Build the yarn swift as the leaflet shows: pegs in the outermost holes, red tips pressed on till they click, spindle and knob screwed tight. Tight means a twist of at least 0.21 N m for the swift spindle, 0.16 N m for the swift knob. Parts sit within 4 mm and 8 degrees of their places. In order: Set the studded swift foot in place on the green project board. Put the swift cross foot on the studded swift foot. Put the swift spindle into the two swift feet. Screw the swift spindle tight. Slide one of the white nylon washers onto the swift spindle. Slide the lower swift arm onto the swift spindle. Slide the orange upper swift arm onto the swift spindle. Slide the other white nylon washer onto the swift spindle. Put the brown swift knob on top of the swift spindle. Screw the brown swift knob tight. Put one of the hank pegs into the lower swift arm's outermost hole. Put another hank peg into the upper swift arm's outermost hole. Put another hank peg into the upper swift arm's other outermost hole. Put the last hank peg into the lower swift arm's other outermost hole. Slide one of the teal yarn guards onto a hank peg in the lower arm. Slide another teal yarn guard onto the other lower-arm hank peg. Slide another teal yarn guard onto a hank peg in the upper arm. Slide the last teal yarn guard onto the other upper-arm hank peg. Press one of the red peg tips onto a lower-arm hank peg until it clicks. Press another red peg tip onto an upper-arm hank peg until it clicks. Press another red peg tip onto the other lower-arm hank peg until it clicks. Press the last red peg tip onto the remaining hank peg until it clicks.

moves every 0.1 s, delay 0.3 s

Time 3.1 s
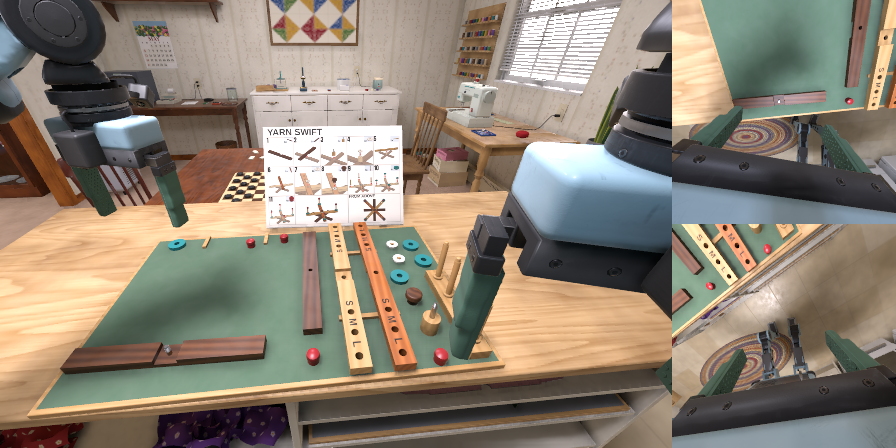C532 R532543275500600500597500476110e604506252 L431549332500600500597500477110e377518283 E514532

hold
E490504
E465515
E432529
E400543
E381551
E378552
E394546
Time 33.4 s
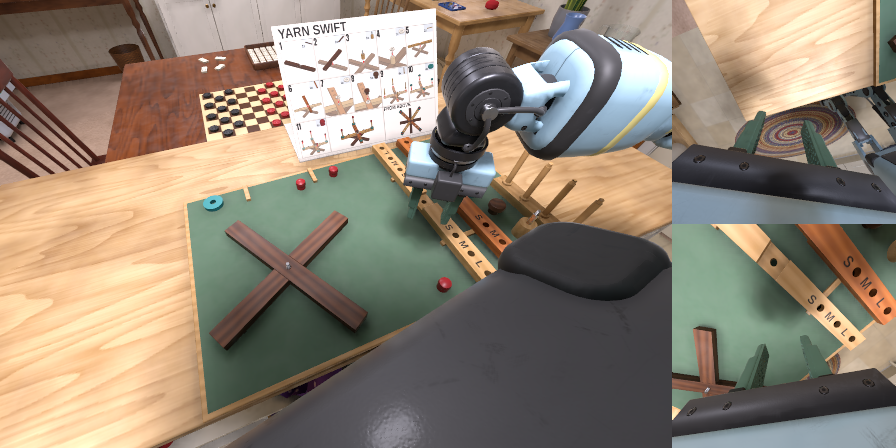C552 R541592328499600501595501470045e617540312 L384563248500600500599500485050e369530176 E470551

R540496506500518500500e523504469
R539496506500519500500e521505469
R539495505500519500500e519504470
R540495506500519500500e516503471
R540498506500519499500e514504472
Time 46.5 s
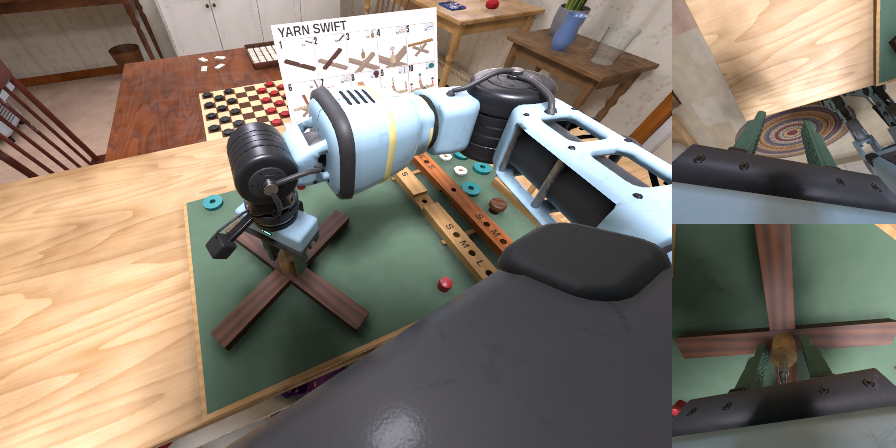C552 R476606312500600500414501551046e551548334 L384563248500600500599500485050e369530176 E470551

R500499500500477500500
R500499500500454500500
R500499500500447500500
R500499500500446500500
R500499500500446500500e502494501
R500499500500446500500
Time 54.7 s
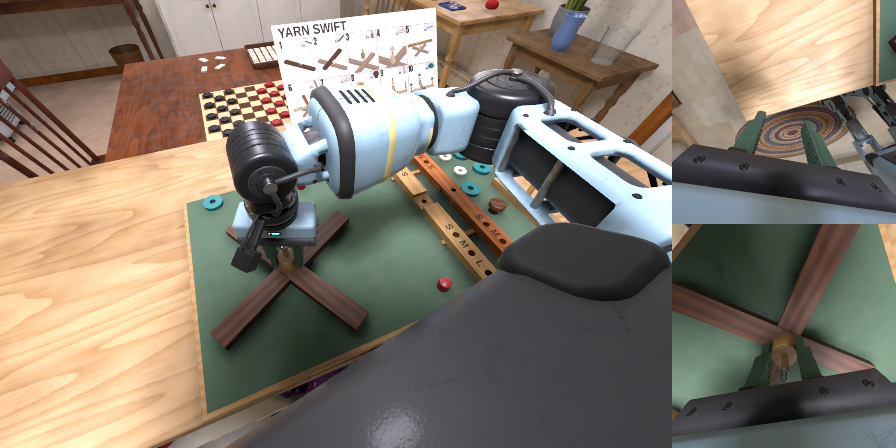C552 R476606312500600499400500508030e551549334 L384563248500600500599500485050e369530177 E470551

R500502501500511500500
hold
hold
hold
R500499500500477500500
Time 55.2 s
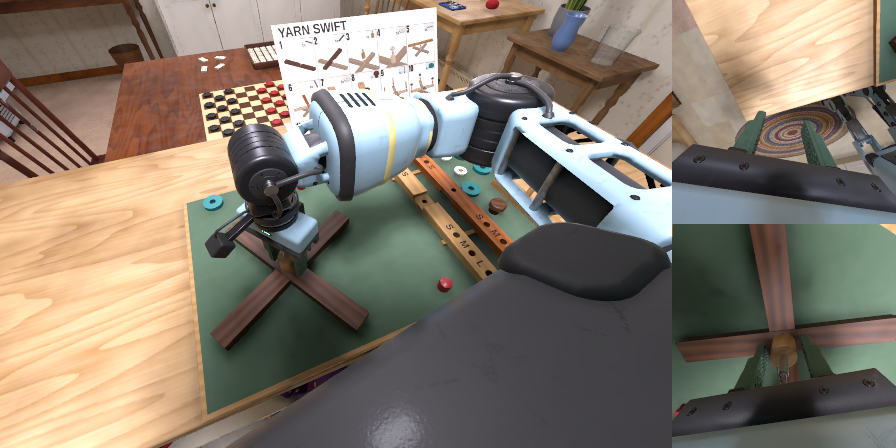C552 R476607312500600499415501552046e551550334 L384563248500600500599500485050e369530176 E470551

R500499500500454500500
R500499500500446500500e501493501
R499499500500446500500
R500499500500446500500
R500499500500446500500
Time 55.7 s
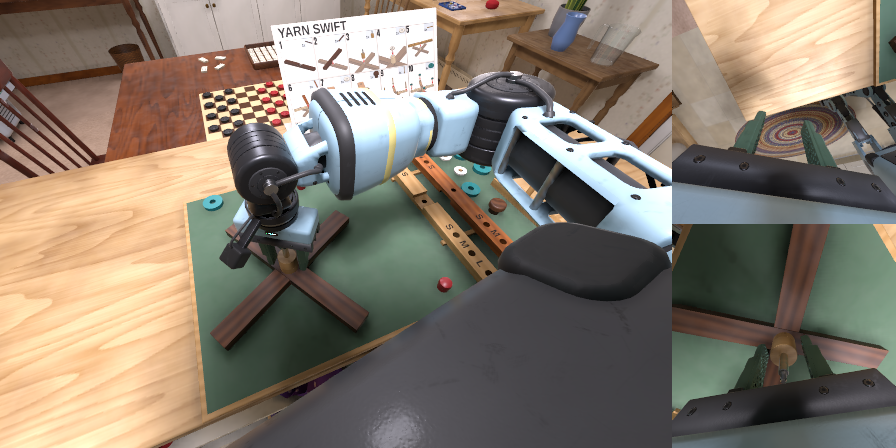C552 R476606312500600500400500500046e551548334 L384563248500600500599500485050e369530176 E470551

R500499500500446500500
R500500500500445500500
R500500500500445500500e499496500
R500500500500446500500
R500500500500446500500
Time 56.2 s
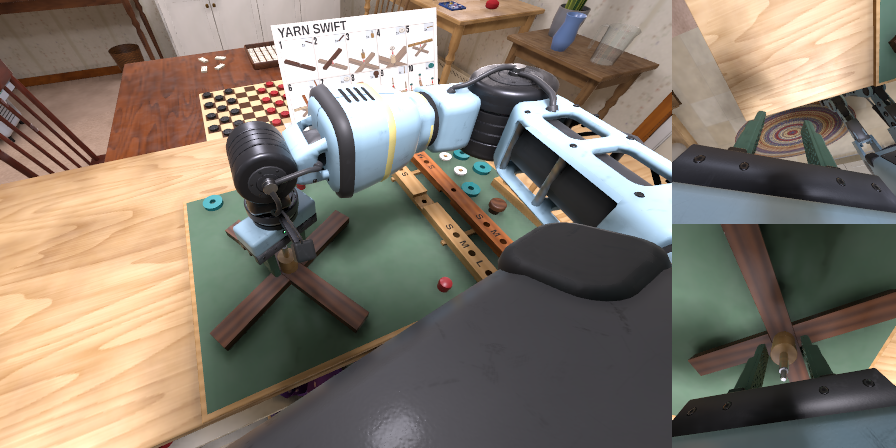C552 R476606312500600500448500414046e551547334 L384563248500600500599500485050e369530177 E470551

R500500500500446500500
R500500500500446500500e499495500
R500500500500446500500
R500500500500445500500
R500501500500445500500
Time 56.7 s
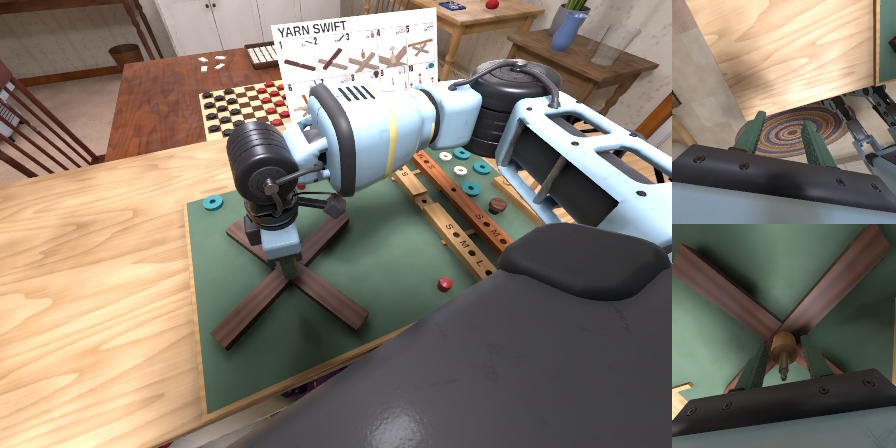C552 R476606312500600500546500411046e551545334 L384563248500600500599500485050e369530176 E470551

R500500500500446500500
R500500500500446499500e499496500
R500500500500446499500
R500500500500446500500
R500500500500446500500
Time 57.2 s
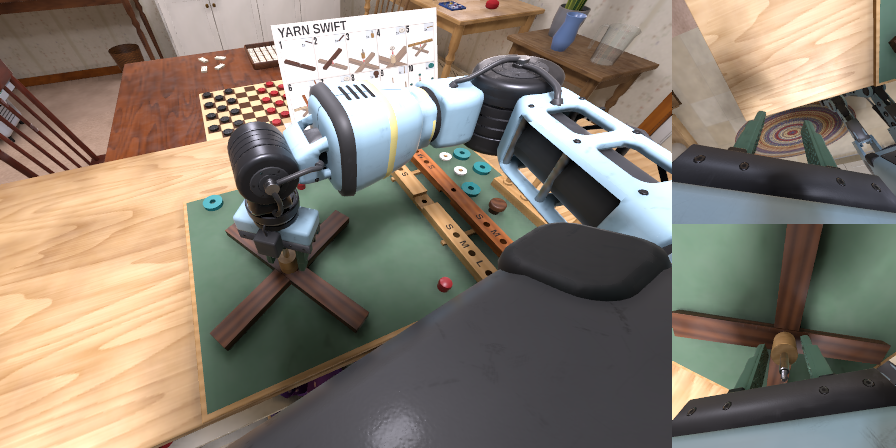C552 R476606312500600500600500494046e551544334 L384563248500600500599500485050e369530177 E470551

R500500500500445500500e499496500
R500500500500445500500
R500500500500446500500
R500500500500446500500
R500500500500449500500
